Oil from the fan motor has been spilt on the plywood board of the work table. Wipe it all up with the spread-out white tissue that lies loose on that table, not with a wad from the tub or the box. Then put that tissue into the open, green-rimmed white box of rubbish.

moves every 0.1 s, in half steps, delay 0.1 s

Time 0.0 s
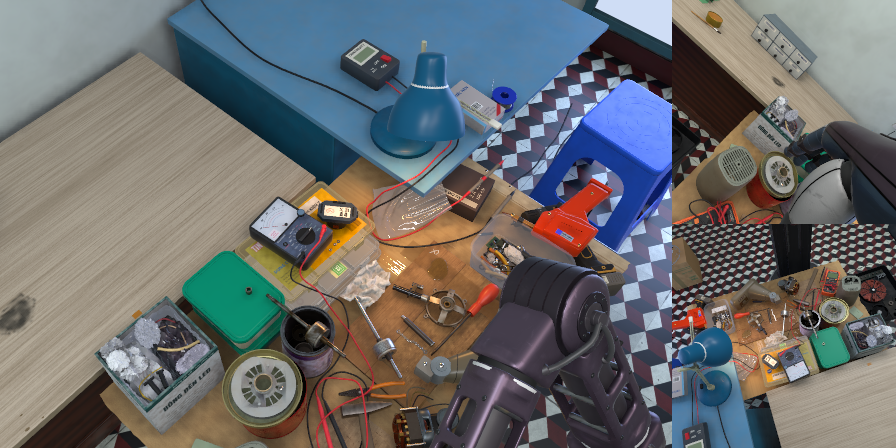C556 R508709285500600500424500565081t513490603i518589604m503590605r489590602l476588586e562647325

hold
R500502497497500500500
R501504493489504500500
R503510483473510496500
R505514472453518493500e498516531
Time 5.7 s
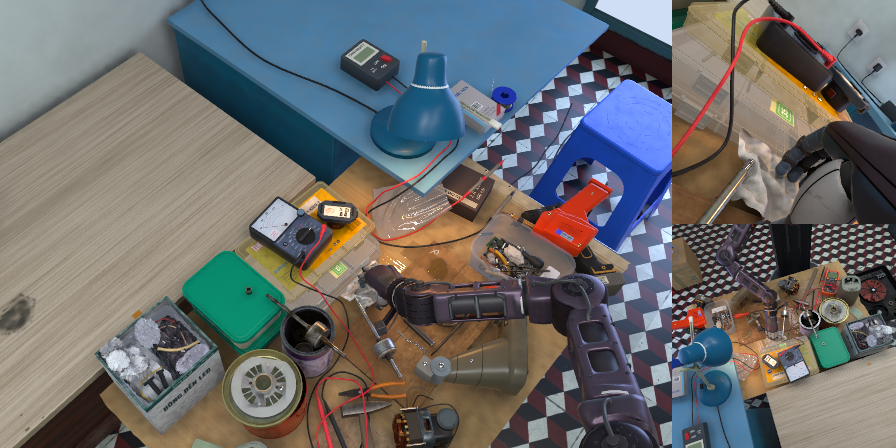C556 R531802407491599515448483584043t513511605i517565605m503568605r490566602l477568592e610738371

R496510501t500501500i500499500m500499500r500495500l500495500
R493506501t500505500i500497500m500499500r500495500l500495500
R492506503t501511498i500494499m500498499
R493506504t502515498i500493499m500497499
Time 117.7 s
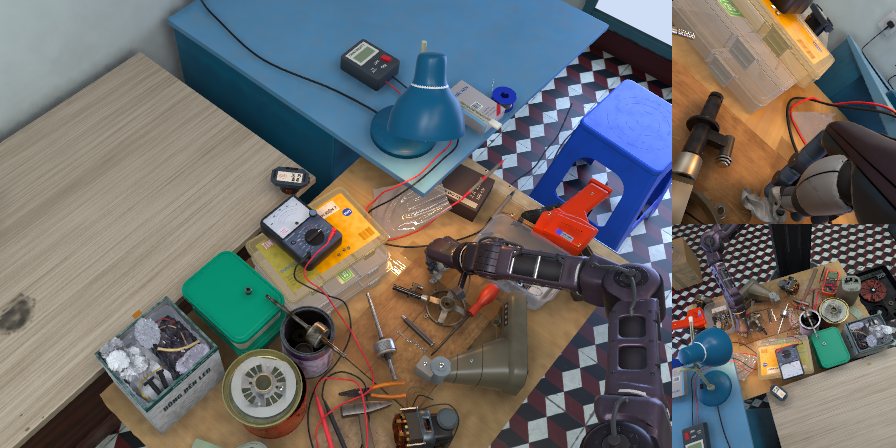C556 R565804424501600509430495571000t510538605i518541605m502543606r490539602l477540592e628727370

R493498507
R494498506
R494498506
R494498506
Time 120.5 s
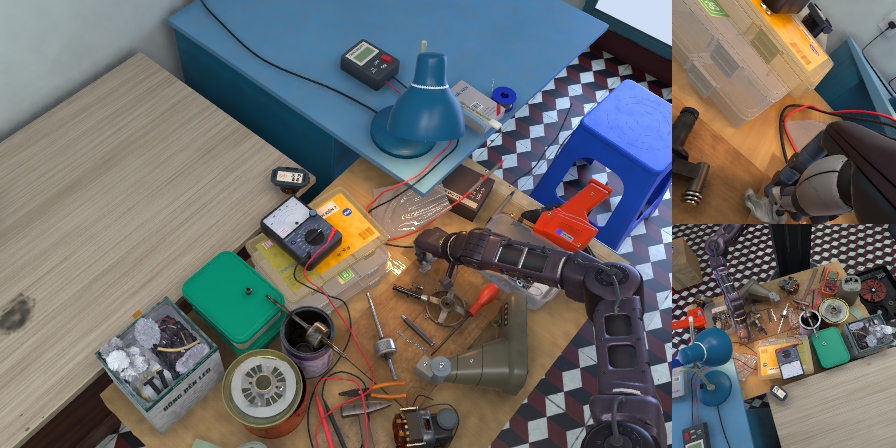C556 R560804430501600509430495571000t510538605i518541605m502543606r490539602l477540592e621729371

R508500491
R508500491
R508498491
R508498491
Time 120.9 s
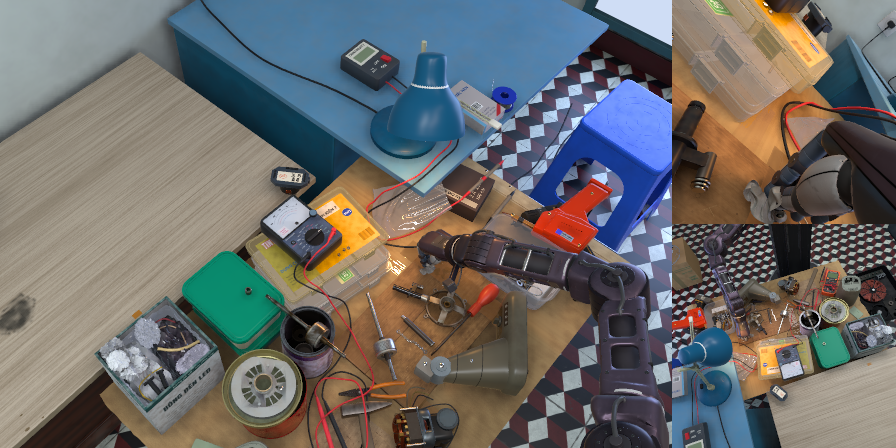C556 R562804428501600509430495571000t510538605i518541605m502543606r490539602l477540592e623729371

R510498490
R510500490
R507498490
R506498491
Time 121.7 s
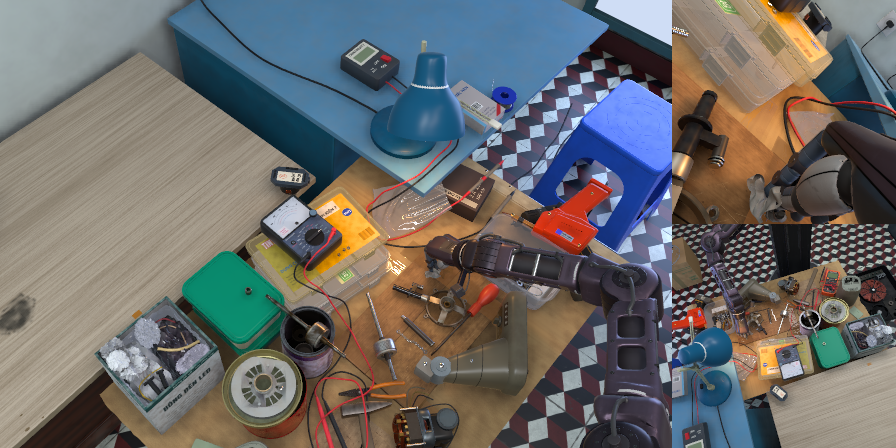C556 R566804425501600509430495571000t510538605i518541605m502543606r490539602l477540592e627728370

R508498491
R508498491
R510500493
R510500493
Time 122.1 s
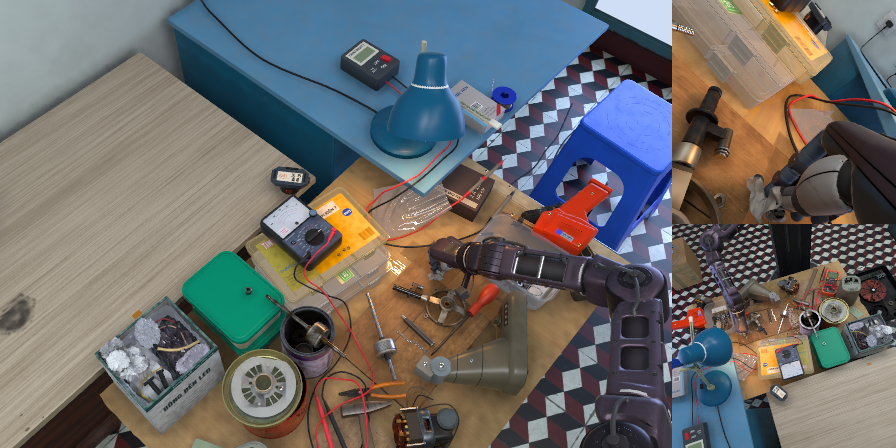C556 R568804424501600509430495571000t510538605i518541605m502543606r490539602l477540592e629727369

R508500491
R507498493
R510498496
R510498498
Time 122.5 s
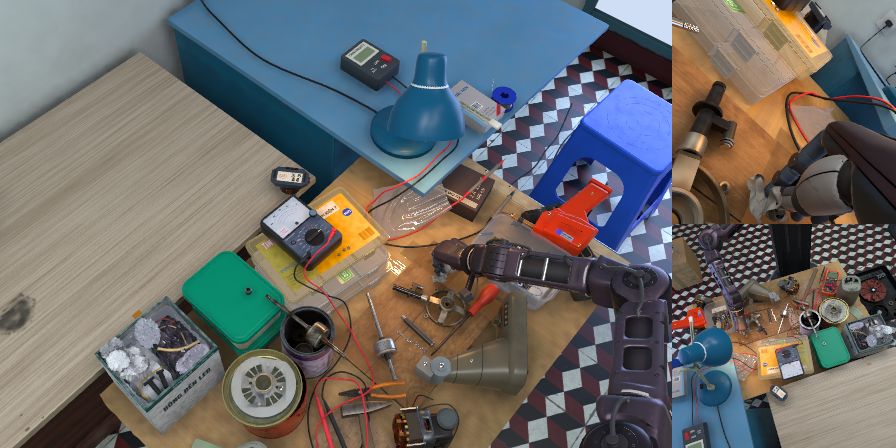C556 R569804423501600509430495571000t510538605i518541605m502543606r490539602l477540592e631726369

R509500503
R507500504
R507498507
R507498507
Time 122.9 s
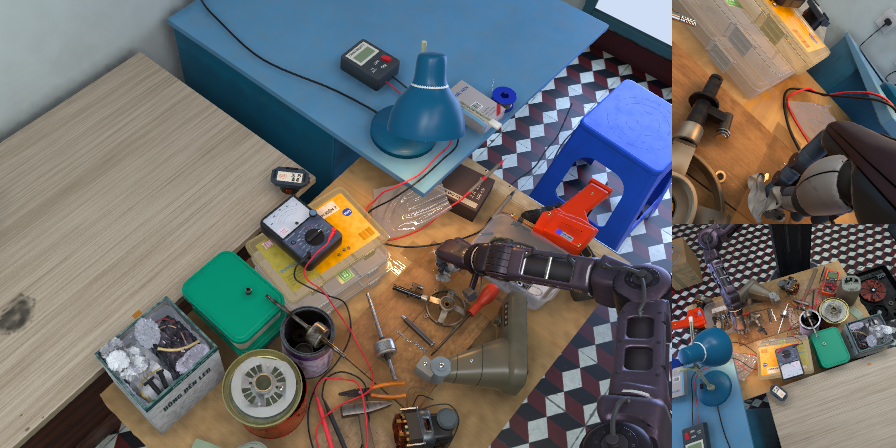C556 R571804424501600509430495571000t510538605i518541605m502543606r490539602l477540592e632726368

R504498507
R504498507
R501498507
R499500507
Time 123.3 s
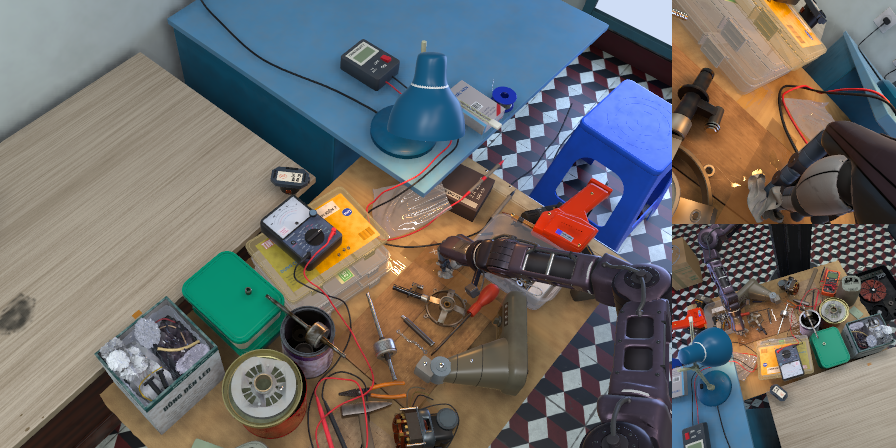C556 R573804426501600509430495571000t510538605i518541605m502543606r490539602l477540592e631725369

R496500507
R496498507
R493498507
R493498507
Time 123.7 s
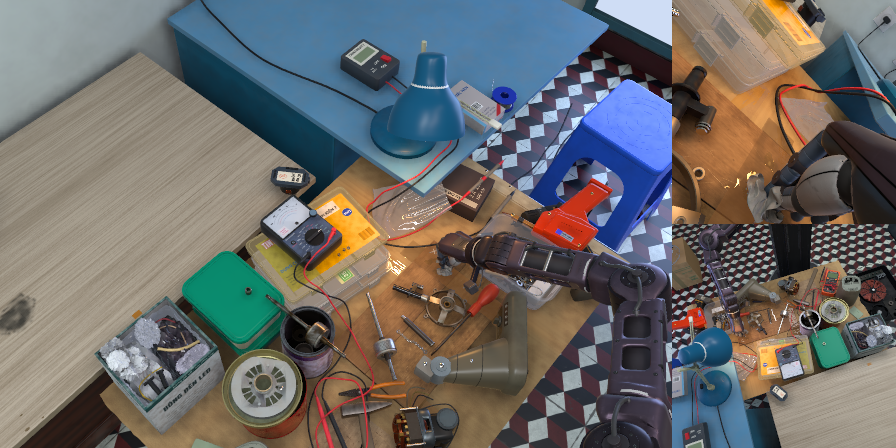C556 R572804428501600509430495571000t510538605i518541605m502543606r490539602l477540592e630726369

R493500507
R493500507
R493498507
R493498507
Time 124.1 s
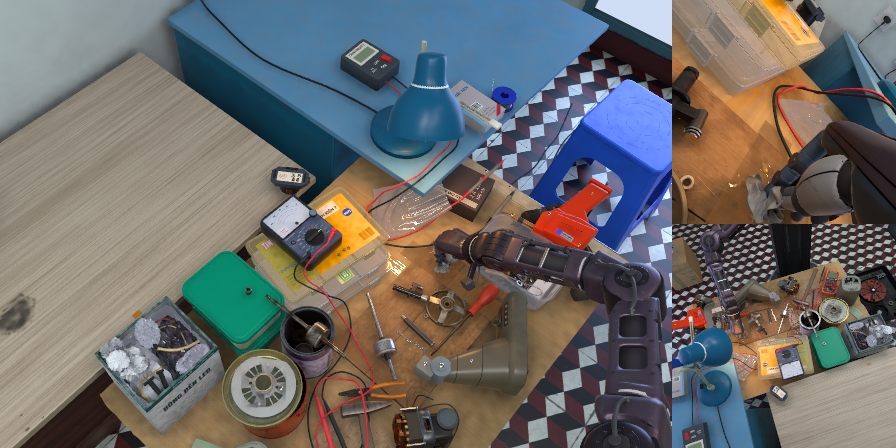C556 R571804430501600509430495571000t510538605i518541605m502543606r490539602l477540592e628727370

R493498504
R494498503
R494498500
R494498500
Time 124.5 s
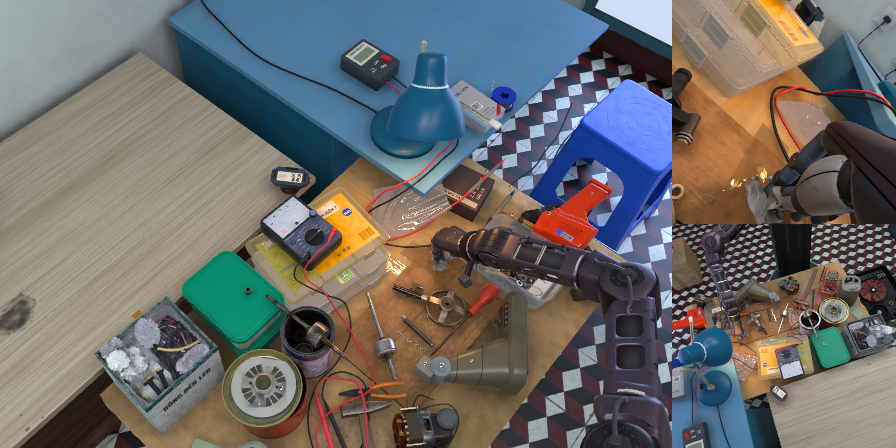C556 R570804431501600509430495571000t510538605i518541605m502543606r490539602l477540592e627727370

hold
R497498500
R497500500
hold
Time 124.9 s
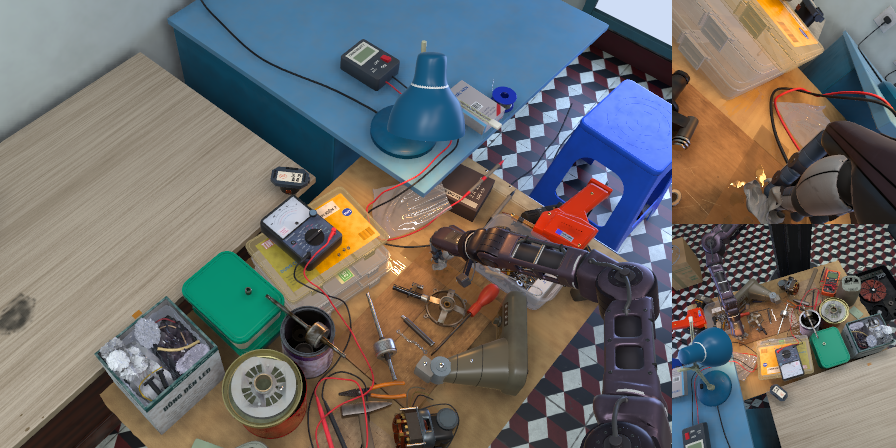C556 R569804431501600509430495571000t510538605i518541605m502543606r490539602l477540592e626728370

hold
hold
hold
R497498497
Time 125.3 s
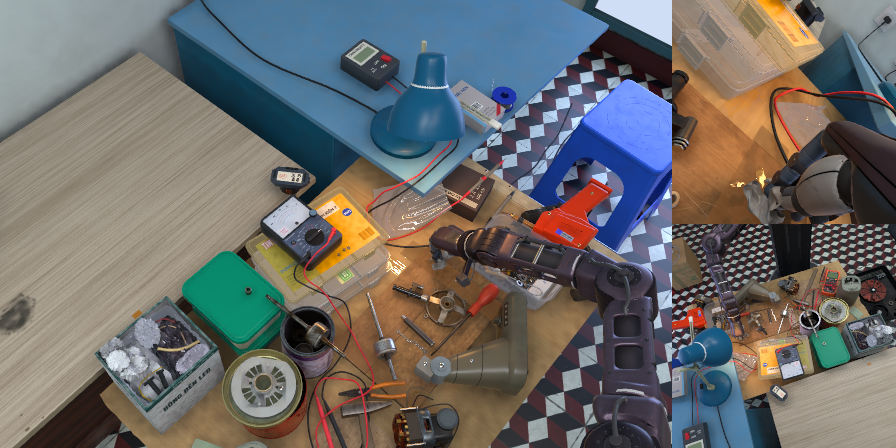C556 R569804431501600509430495571000t510538605i518541605m502543606r490539602l477540592e626728370

R494498497
R493498496
R494498494
R496498490
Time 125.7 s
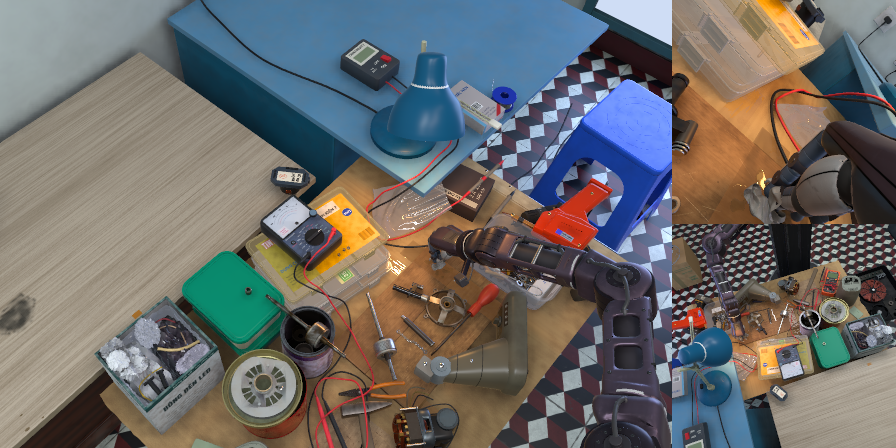C556 R568804431501600509430495571000t510538605i518541605m502543606r490539602l477540592e625728370

R496498487
R496498487
R496498487
R498500487
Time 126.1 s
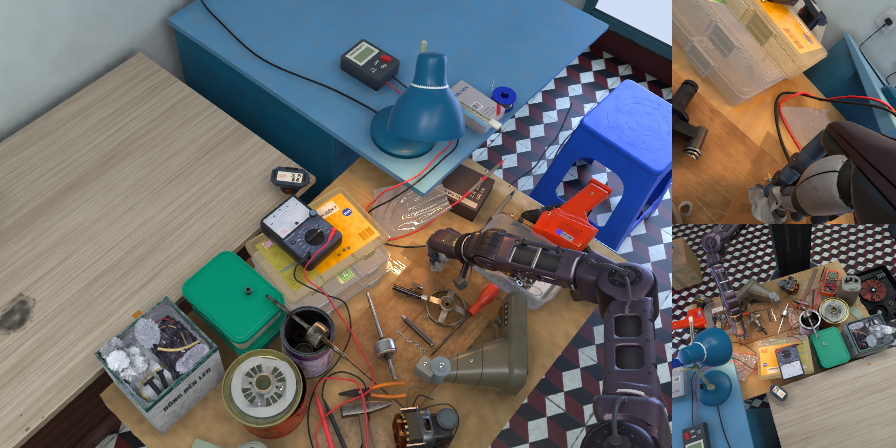C556 R567804429501600509430495571000t510538605i518541605m502543606r490539602l477540592e626728370

R497500486
R496498487
R493498490e497494503
R491498494
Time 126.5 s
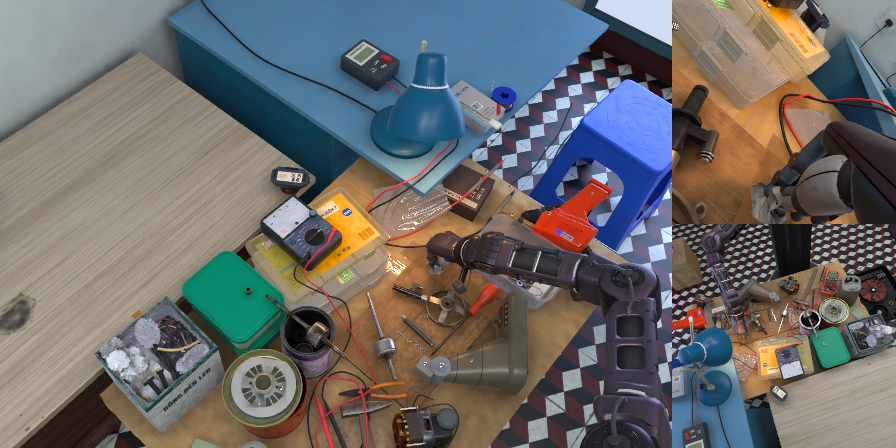C556 R566804427501600509430495571000t510538605i518541605m502543606r490539602l477540592e627728370

R490498499
R489500500
R489498503
R489498503
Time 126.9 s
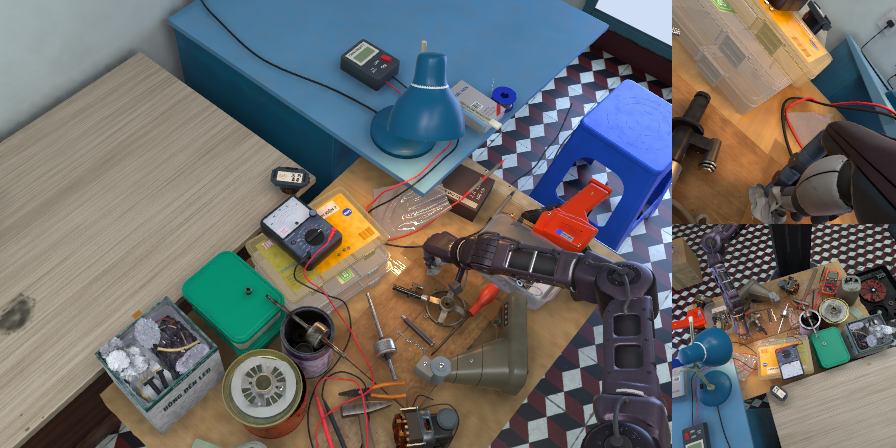C556 R564804427501600509430495571000t510538605i518541605m502543606r490539602l477540592e625727371

R487498502
R489500500
R490498502
R490498502
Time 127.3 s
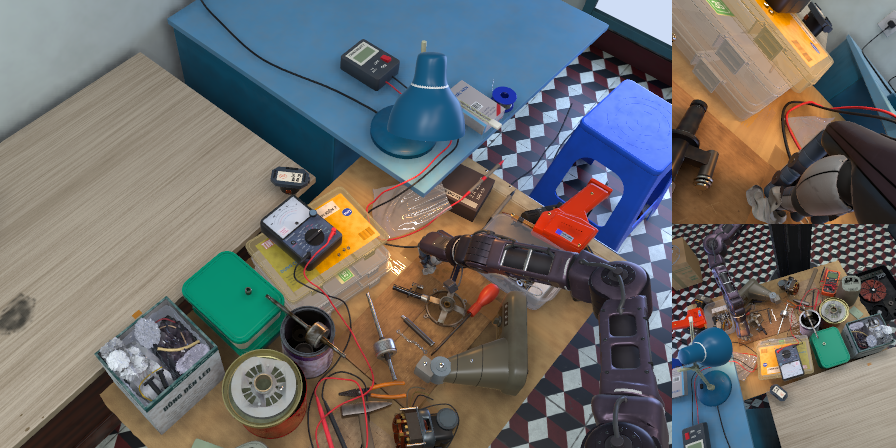C556 R562804428501600509430495571000t510538605i518541605m502543606r490539602l477540592e623728371

R489498503
R489500503
R490498502
R494498500
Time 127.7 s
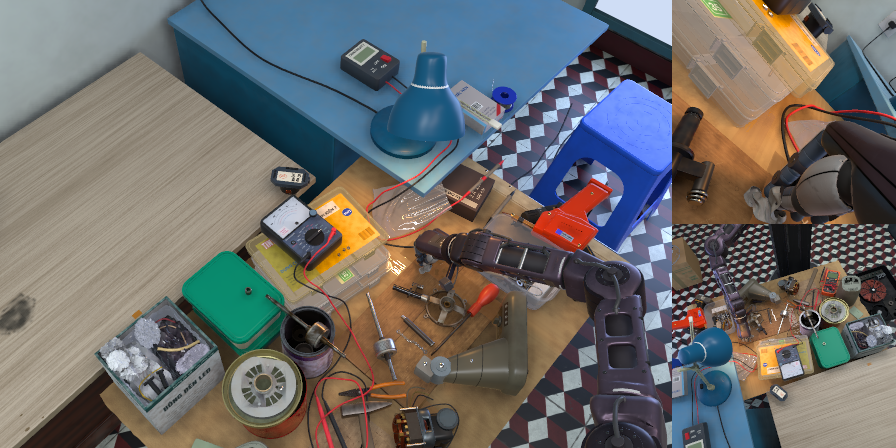C556 R560804429501600509430495571000t510538605i518541605m502543606r490539602l477540592e622729371

hold
hold
hold
R506500497
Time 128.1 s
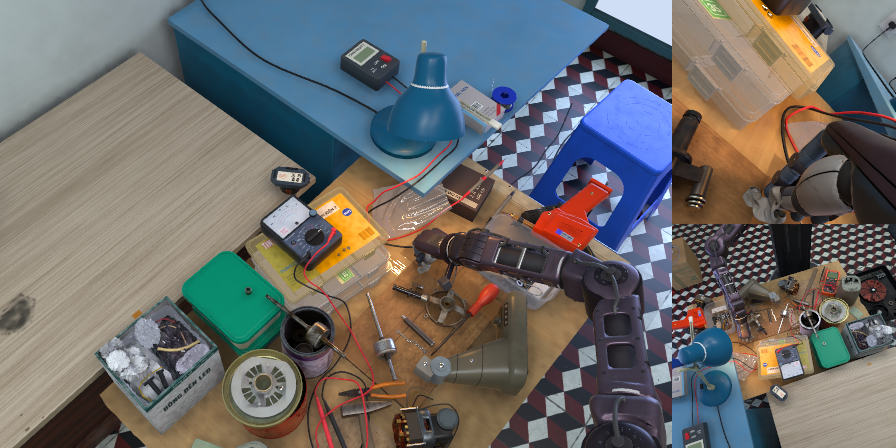C556 R560804429501600509430495571000t510538605i518541605m502543606r490539602l477540592e621729372

R510500498501500499500
R513500498503500497500
R514500497503500497500
R516500498503500497500
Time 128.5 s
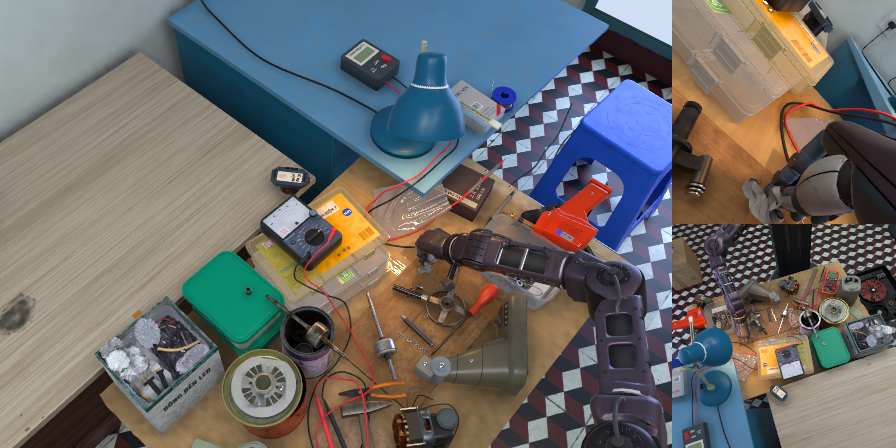C556 R562804429502599510430495571000t510538605i518541605m502543606r490539602l477540592e622729371

R516500498503500497500
R513500498503500497500
R513500498503500497500
R514500497503500497500
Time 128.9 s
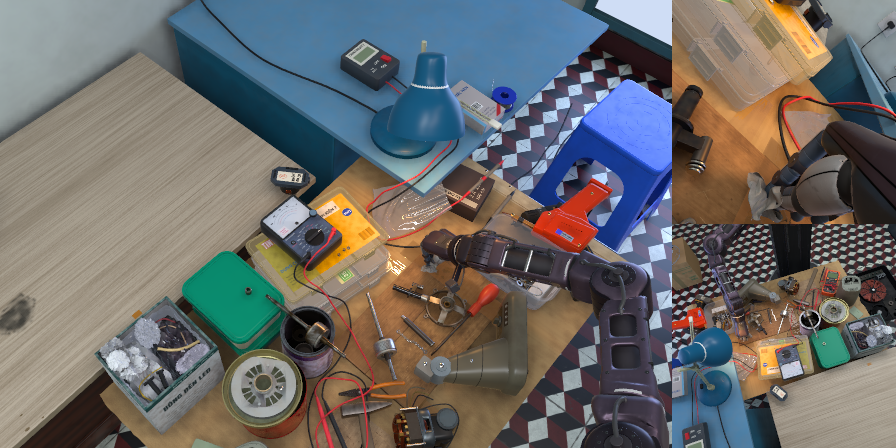C556 R565804429504599512430495571000t510538605i518541605m502543606r490539602l477540592e624728371

R514500497503500497500
R511500497
R506500497501500499500
R504498496
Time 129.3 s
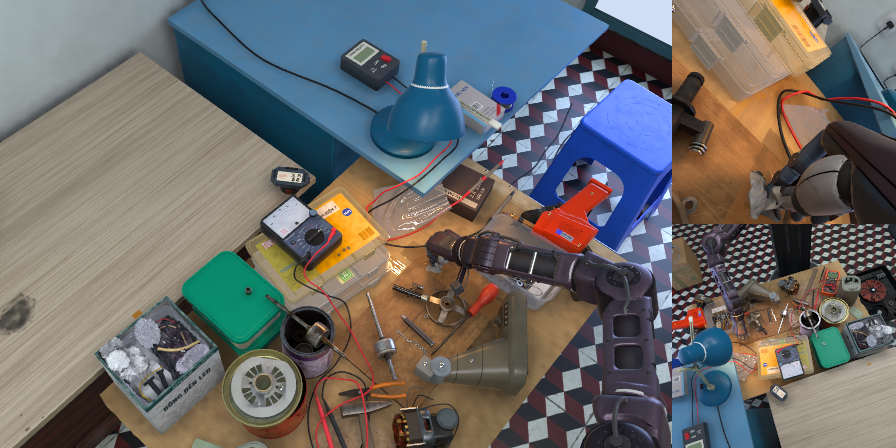C556 R567804429506599513430495571000t510538605i518541605m502543606r490539602l477540592e625728370

R504498496
R504500496
R503500494
R503498494
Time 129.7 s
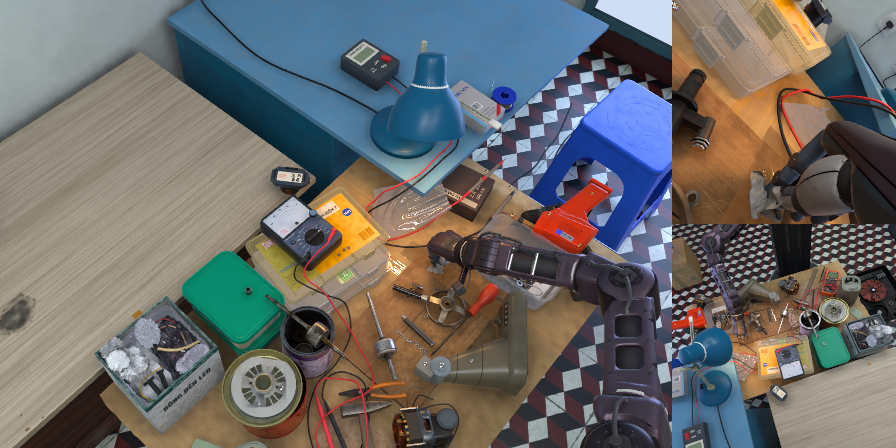C556 R568804429506599513430495571000t510538605i518541605m502543606r490539602l477540592e626728370

R503498494
R503498494t504514495m502494498
R503500494i499491496
Rt504515494m501494497
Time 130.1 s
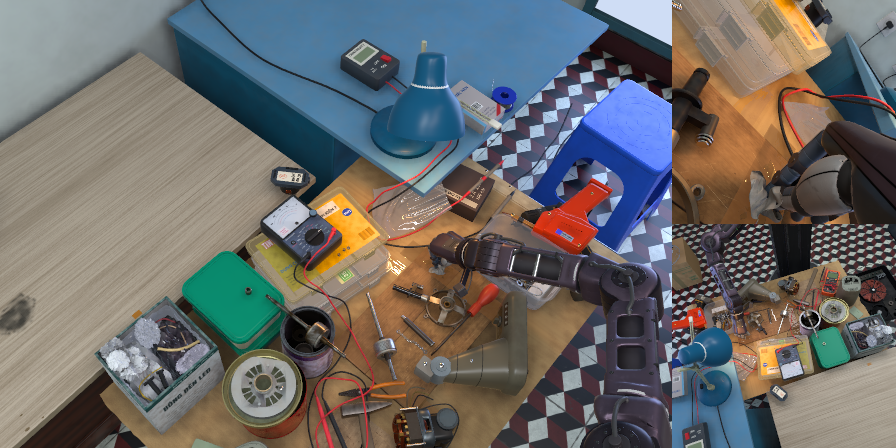C556 R569804428506599513430495571000t510538605i518541605m503543606r490539602l477540592e627727370

R501498496i498491496
R503498494
Rt504516494
R504500496
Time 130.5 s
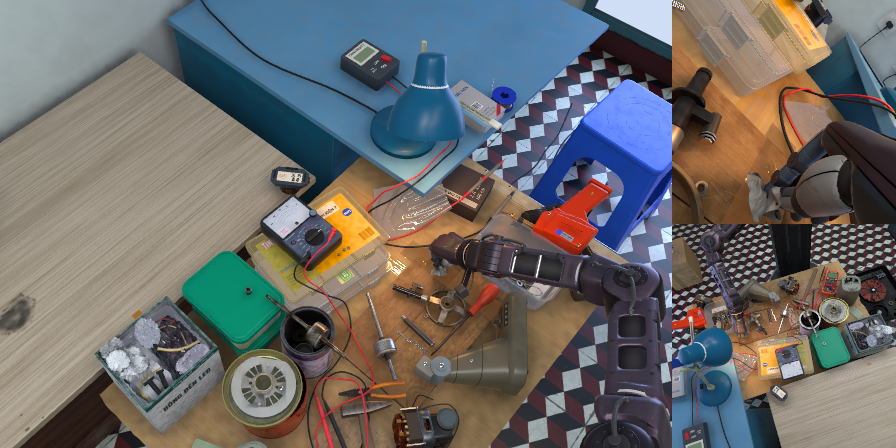C556 R569804428506599513429495571000t510538605i519540605m502543606r490539602l477540592e628727370

R504500496
R503498494t504517494
R503498494
R503500494
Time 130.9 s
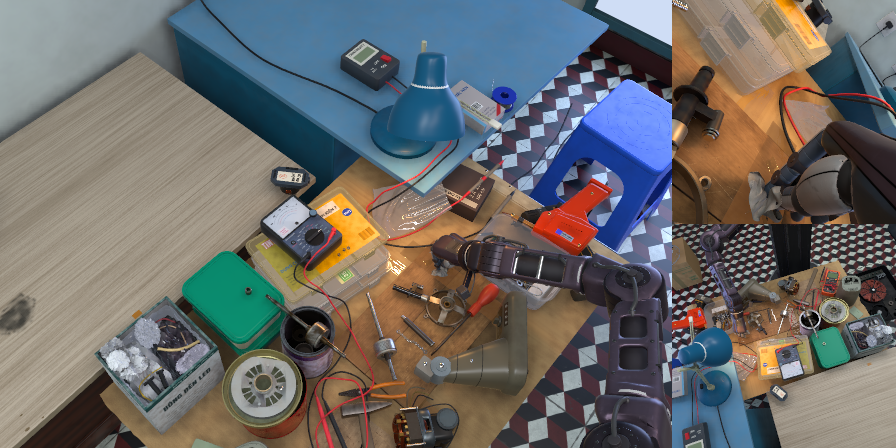C556 R570804427506599513429495571000t510538605i519541605m502543606r490539602l477540592e629727369

R503500494i497490496m501493497
R503498494
R504498496
Ri501488495
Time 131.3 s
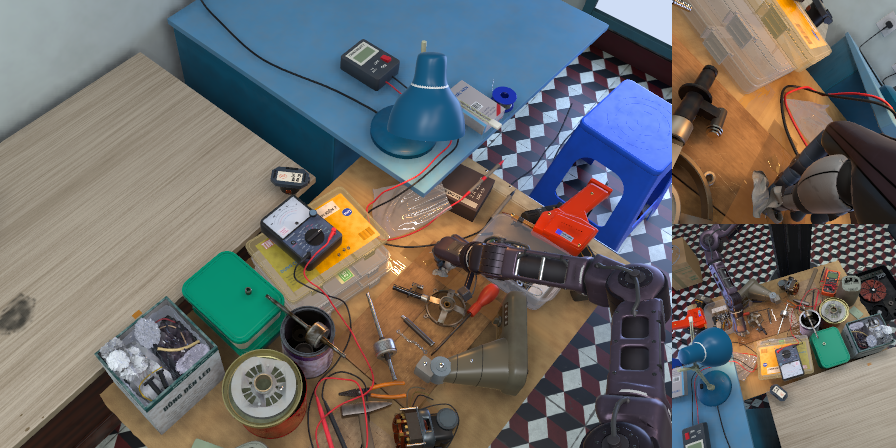C556 R571804426506599513429495571000t508538605i515542605m501543606r490539602l477540592e629727369

R501500496
R503500494
hold
R504498496
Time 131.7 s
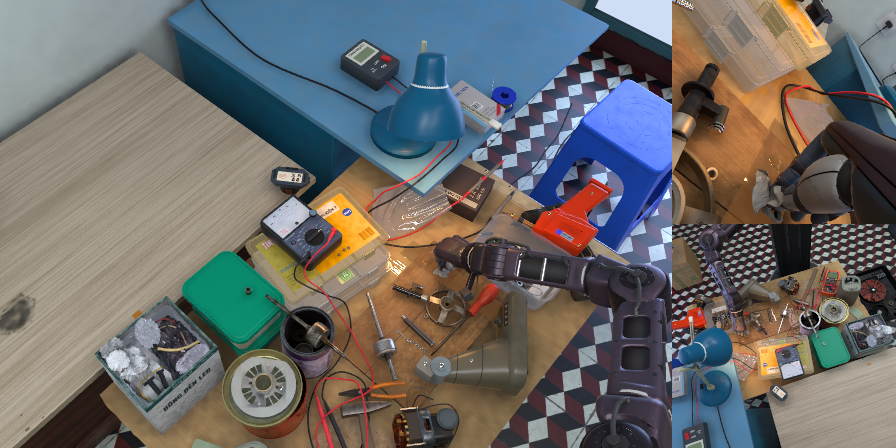C556 R571804426506599513430495571000t508538605i515542605m501543606r490539602l477540592e630726369

R504498499
hold
R503500500
R503500500
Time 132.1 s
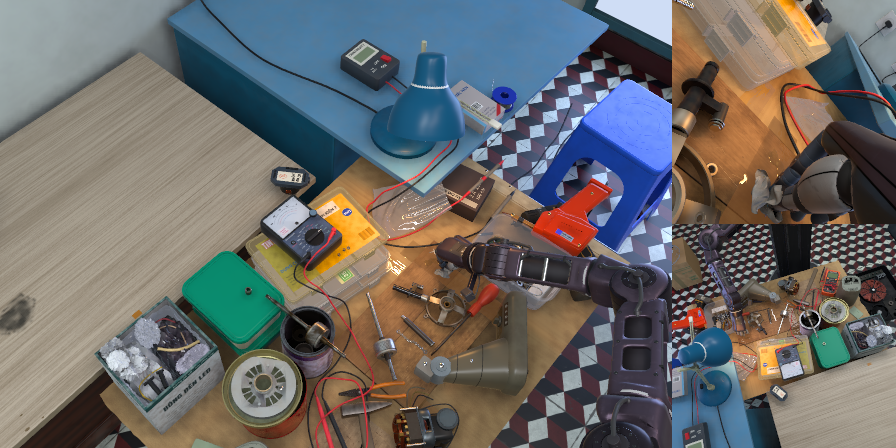C556 R572804426506599513429495571000t508538605i515542605m501543606r490539602l477540592e631726369

R504500501
R503498503
R503498503
hold
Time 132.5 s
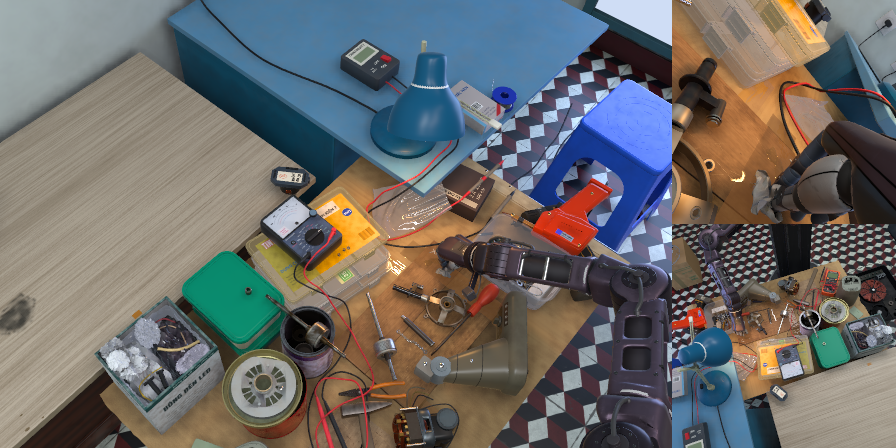C556 R573804426506599513430495571000t508538605i515542605m501543606r490539602l477540592e631726369

R501498501
R503498503
hold
hold
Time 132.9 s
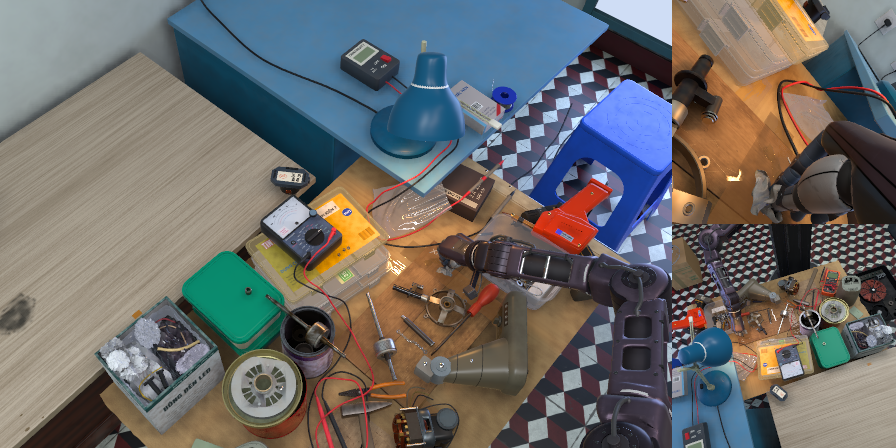C556 R573804427506599513430495571000t508538605i515542605m501543606r490539602l477540592e631726369

hold
hold
R500500500
R501500501
